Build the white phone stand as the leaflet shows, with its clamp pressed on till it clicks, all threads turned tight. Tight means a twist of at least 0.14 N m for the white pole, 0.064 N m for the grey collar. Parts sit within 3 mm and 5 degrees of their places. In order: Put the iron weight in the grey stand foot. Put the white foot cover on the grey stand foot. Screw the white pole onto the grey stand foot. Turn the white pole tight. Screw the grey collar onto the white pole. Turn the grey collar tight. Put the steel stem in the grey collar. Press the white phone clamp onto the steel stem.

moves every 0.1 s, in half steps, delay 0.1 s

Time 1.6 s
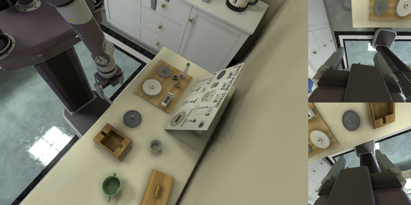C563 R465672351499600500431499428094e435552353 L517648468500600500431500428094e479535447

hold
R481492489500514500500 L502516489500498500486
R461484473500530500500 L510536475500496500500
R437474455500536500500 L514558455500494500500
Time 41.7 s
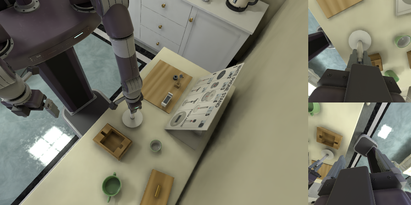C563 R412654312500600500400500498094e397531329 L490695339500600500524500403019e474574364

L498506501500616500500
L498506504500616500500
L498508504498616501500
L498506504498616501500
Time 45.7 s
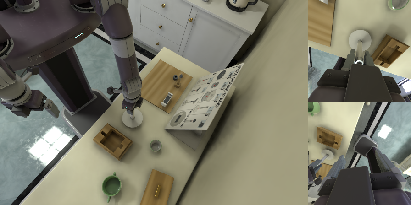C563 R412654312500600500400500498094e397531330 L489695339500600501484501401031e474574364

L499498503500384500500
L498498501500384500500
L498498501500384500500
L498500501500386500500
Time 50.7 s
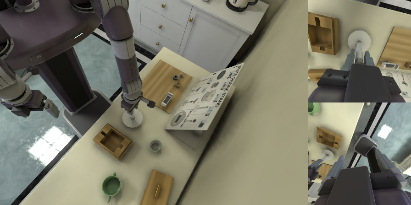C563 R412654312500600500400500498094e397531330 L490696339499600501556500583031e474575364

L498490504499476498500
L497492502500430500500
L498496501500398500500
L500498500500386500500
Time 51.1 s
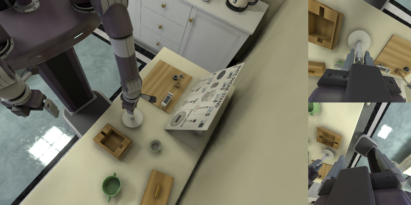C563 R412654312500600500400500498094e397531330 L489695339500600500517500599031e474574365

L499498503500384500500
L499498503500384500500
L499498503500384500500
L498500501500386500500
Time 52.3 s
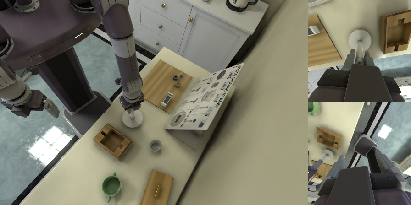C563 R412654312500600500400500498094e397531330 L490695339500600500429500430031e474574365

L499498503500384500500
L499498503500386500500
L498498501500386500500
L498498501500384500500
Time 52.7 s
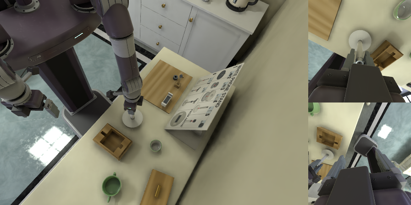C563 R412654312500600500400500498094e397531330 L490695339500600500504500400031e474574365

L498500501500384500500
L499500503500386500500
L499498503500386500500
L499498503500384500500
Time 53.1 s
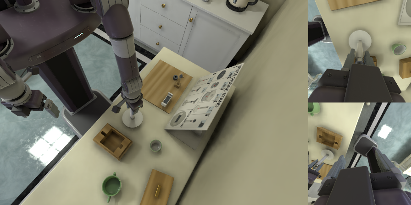C563 R412654312500600500400500498094e397531330 L490695339499600500577501436031e474574365

L498498501500384500500
L498500501500384500500
L498500501500410500500
L499498503500456500500
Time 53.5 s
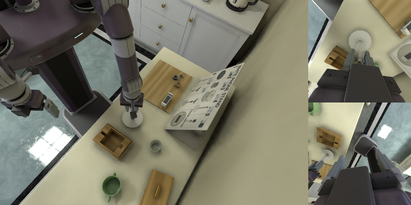C563 R412654312500600500400500498094e397531330 L489695339499600500600501509031e474574365

L499498503500488500500
hold
hold
L500498500500502500469
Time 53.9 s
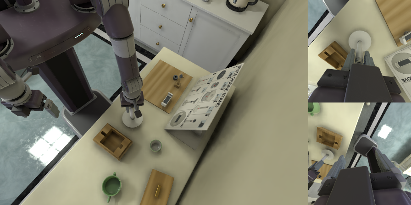C563 R412654312500600500400500498094e397531330 L489695339499600500599501514031e474574365

hold
hold
L499500503
L499504503
L499508503
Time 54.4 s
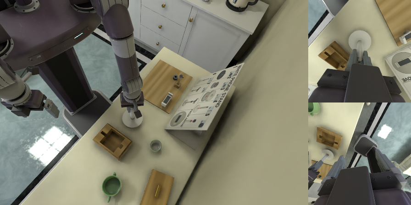C563 R412654312500600500400500498094e397531330 L490695339499600500599501514020e474574365

hold
hold
L499508503500524500500
L499508503500568500500
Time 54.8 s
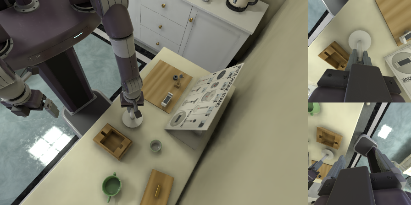C563 R412654312500600500400500498094e397531329 L490695339499600500599501512020e474575365

L499508503500602500500
L499508503500616500500
L499508503500618500500
L499508503498616501500
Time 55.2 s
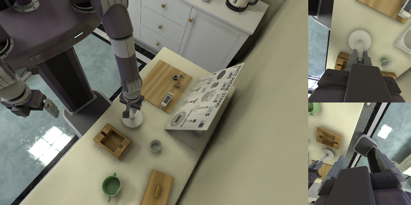C563 R412654312500600500400500498094e397531329 L490695339500600501583500444020e474575365

L499508503498616501500
L498508504500616500500
L498506504500616500500
L499508503500616500500
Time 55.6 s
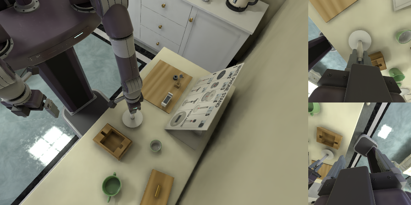C563 R412654312500600500400500498094e397531330 L490695339500600500514500401020e474575365

L499508503500616500500
L498508504500618500500
L498508504500618500500
L498506504500616500500
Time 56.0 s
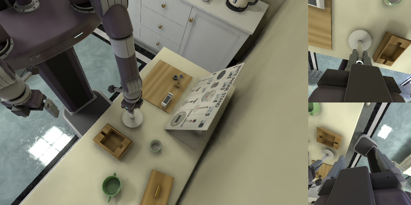C563 R412654312500600500400500498094e397531330 L490695339500600500436500423020e474575365

L499508503500616500500
L499508503500616500500
L498508504498616501500
L498508504500616500500
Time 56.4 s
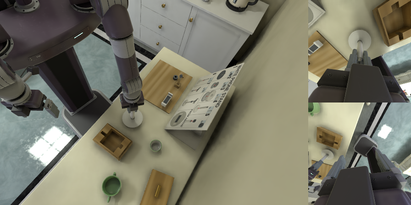C563 R412654312500600500400500498094e397531330 L490695339500600500400500496020e474575365

L498508504500618500500
L499508503500618500500
L499508503500616500500
L499506503500616500500
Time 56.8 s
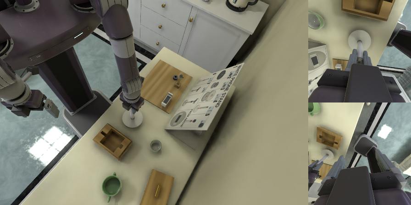C563 R412654312500600500400500498094e397531330 L490695338500600500431500572020e474575365

L499508503500616500500
L499508503500616500500
L499508503500616500500
L499508503498616501500
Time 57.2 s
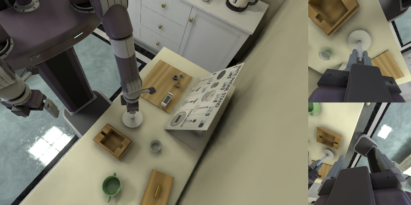C563 R412654312500600500400500498094e397531330 L490696339500600500517500599020e474575365

L499508503498592501511
L499508503500548500500
hold
L498496501
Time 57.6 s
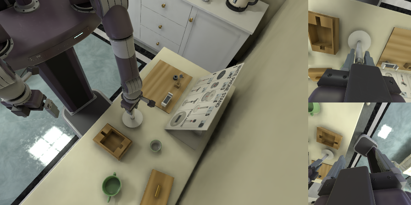C563 R412654312500600500400500498094e397531330 L490697339500600501556500583031e474576364

L498490504498474501500
L498490504500430500500
L499492503500398500500
L500496500500386500500
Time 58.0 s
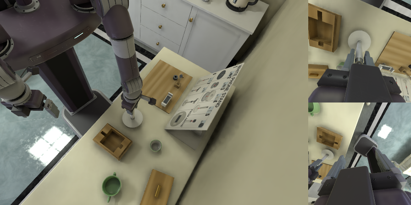C563 R412654312500600500400500498094e397531330 L489695339500600500516500599031e474574365

L500498500500384500500
L499498503502384499500
L498498504502386499500
L498500501500386500500
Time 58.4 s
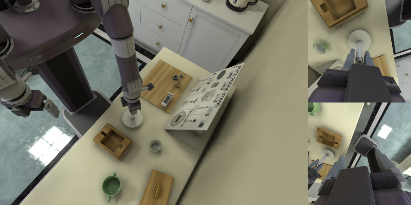C563 R412654312500600500400500498094e397531330 L490695339500600500446500584031e474574365

L498500501500384500500
L499498503500384500500
L499498503500384500500
L499498503500386500500
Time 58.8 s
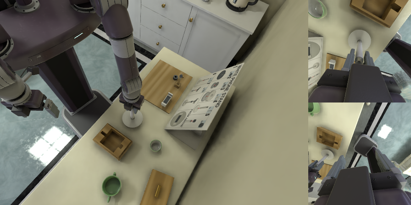C563 R412654312500600500400500498094e397531330 L489695339500600500401500516031e474574365

L498500501500386500500
L498500501500384500500
L499498503500384500500
L499498503500384500500
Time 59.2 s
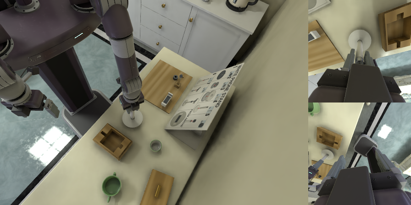C563 R412654312500600500400500498094e397531330 L489695339500600500429500430031e474574365

L499498503500386500500
L498500501500386500500
L500498500500384500500
L498498501500384500500
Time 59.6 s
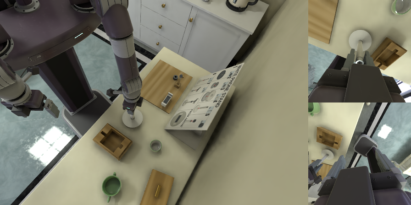C563 R412654312500600500400500498094e397531330 L489695339500600501494501400031e474575365

L499498503500384500500
L499500503500386500500
L499500503500386500500
L498498501499384498500
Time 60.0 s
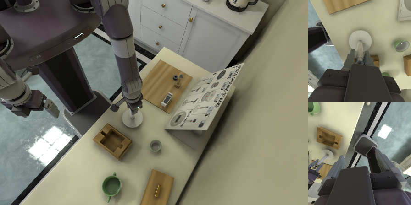C563 R412654312500600500400500498094e397531330 L489696339499600501570501429031e474575365

L498498501499384498500
L499498503500386500500
L499500503500410500500
L501498502500454500500
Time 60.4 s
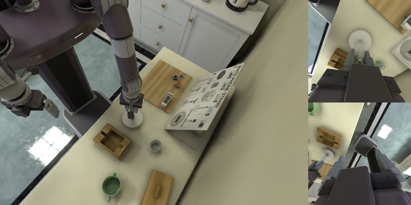C563 R412654312500600500400500498094e397531330 L489696339500600500600500509031e474575365

L498498501
hold
hold
L499498503500500500469
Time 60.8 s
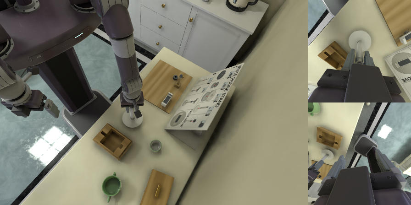C563 R412654312500600500400500498094e397531330 L489695339499600500599501514031e474575365

hold
hold
L501500502
L501504502
L501508502
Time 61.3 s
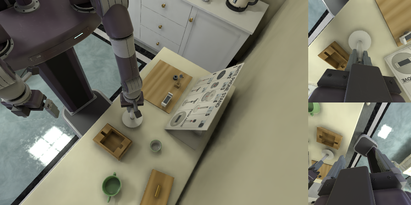C563 R412654312500600500400500498094e397531330 L489695339499600500599501515020e474575365

L499510503
hold
L501510502500526500500
L501508502500570500500
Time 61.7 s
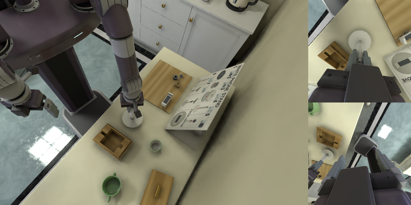C563 R412654312500600500400500498094e397531329 L489695339500600500599500513020e474575365

L499508503500602500500
L499508503500614500500
L499508503500616500500
L498508501500618500500
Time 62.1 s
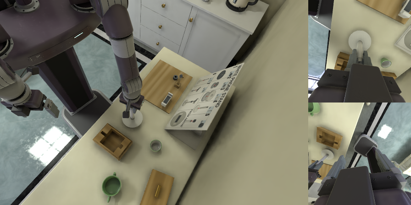C563 R412654312500600500400500498094e397531329 L490696339500600500577500436020e474575365

L498508501500618500500
L499508503498616501500
L499506503498616501500
L498508504500616500500
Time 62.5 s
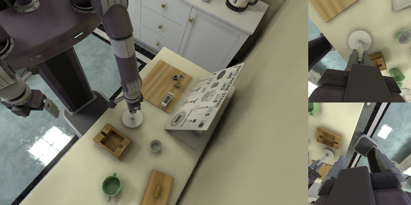C563 R412654312500600500400500498094e397531330 L490696339500600500514500401020e474575365

L498508504500618500500
L498508504500618500500
L498506504500616500500
L498508504500616500500
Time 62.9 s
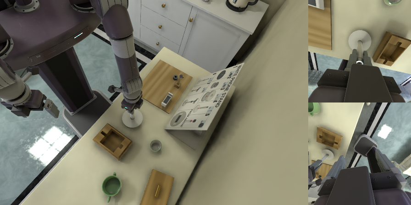C563 R412654312500600500400500498094e397531330 L490696338500600500436500423020e474575365

L498508504500616500500
L499508506500616500500
L499506506500618500500
L499508506500618500500
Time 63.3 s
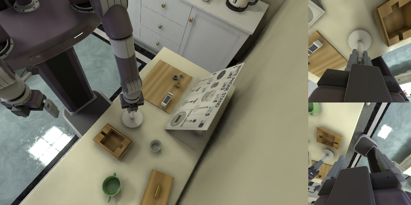C563 R412654312500600500400500498094e397531330 L489696338500600500400500496020e474575365

L499508506500616500500
L501508504500616500500
L501508504500616500500
L501508504500616500500
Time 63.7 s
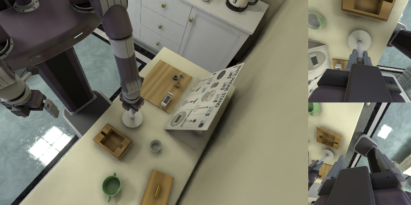C563 R412654312500600500400500498094e397531330 L489696338500600501438499579020e474575365

L501508504498616501500
L501508504498618501500
L501508504500618500500
L499508503500616500500
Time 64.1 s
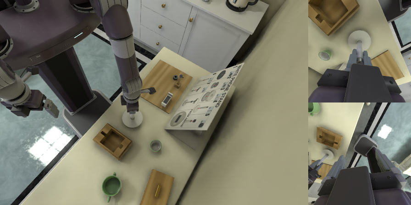C563 R412654312500600500400500498094e397531330 L489696339499600500507500600020e474575365

L501508504500590500511
L501508502500548500500
L501506502
L499496503
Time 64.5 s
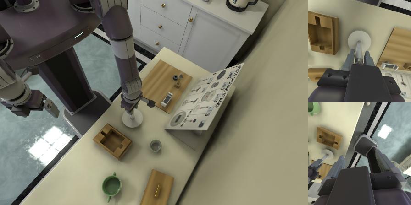C563 R412654312500600500400500498094e397531330 L490697339500600501556500583031e474576365

L498490504500476500500
L498490504500432500500
L498494501500402500500
L498498501500390500500
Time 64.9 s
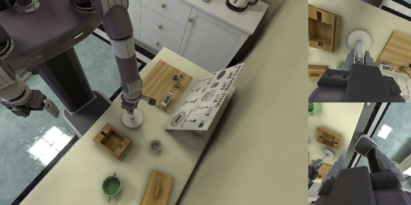C563 R412654312500600500400500498094e397531330 L489696339500600500518500598031e474575365

L500498500500390500500
L499498503500390500500
L499498503500390500500
L499498503500390500500
